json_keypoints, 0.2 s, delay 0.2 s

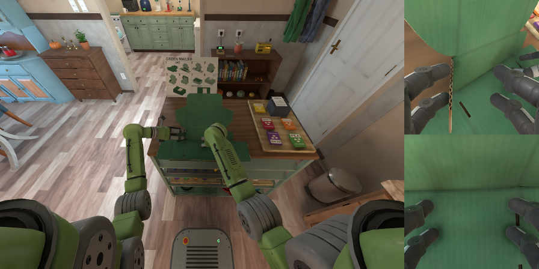R 579 -58 927, 46 -1 -89, -3 -100 0, 79, tips 18 -48 147, 18 47 146, -18 48 147, -18 -47 147. L 612 122 987, 43 -74 -52, -62 -66 43, 45, tips 18 30 147, 18 -30 147, -18 -32 147, -18 30 147. Base. Head 0 50. Camera 106 2 1577, 64 0 -77, 0 -100 0
{"right": {"points": [524.2, -56.3, 1033.6, 580.3, -8.1, 926.9, 577.4, -107.3, 926.7], "thumb": [18.4, -47.9, 146.6], "index": [18.4, 47.4, 146.5], "middle": [-18.4, 48.3, 147.0], "ring": [-18.4, -47.2, 147.1]}, "left": {"points": [560.5, 211.0, 1048.6, 592.3, 101.0, 1000.3, 632.4, 143.5, 972.9], "thumb": [18.4, 30.3, 146.9], "index": [18.4, -30.2, 146.6], "middle": [-18.4, -32.2, 146.8], "ring": [-18.4, 30.2, 147.0]}, "base": [0.0, 0.0, 0.000], "head": [0.001, 0.874]}

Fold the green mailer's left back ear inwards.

{"right": {"points": [524.7, -56.8, 1022.6, 580.4, -8.8, 915.6, 577.6, -108.1, 915.6], "thumb": [18.4, -48.1, 146.6], "index": [18.4, 47.7, 146.5], "middle": [-18.4, 46.3, 147.1], "ring": [-18.4, -49.7, 147.2]}, "left": {"points": [559.2, 162.5, 1039.5, 578.7, 46.4, 999.8, 622.5, 82.1, 969.0], "index": [18.4, -29.9, 146.5], "middle": [-18.4, -28.1, 146.8], "ring": [-18.4, 30.2, 146.9]}, "base": [0.1, 0.0, 0.000], "head": [0.003, 0.874]}
